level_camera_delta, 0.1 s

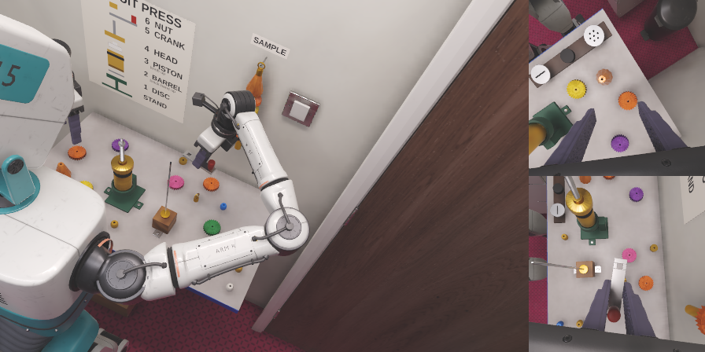R 35 851 723, -22 97 14, 53 0 85, 21. L -344 942 833, 0 100 0, -69 0 72, 72. Base. Camera 1091, 19 76 62, 97 -24 0

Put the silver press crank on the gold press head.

R452475497500492500491 L500500500 B500500500
